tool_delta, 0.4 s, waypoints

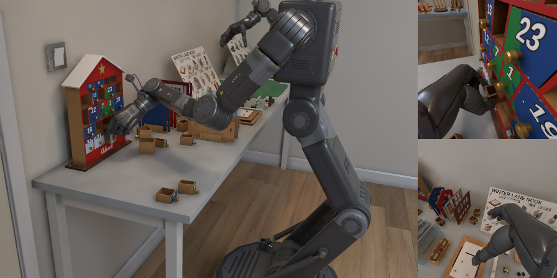R 123 250 1928, -17 86 -47, -94 0 35, 96, tips 15 -12 123, 21 106 124, 4 106 125, -13 107 122, -28 104 102. L -337 500 1357, -56 80 21, 36 1 93, 15, tips 15 -26 124, 15 -67 126, 6 -45 63, -10 -43 56, -22 -42 51. Base. Camera 587, 1 35 94, 100 -3 0

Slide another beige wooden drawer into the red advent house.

R500501500500500500500 L498500499500500500510t500509500i500491500m500501504r500502504l500501503 B500500500
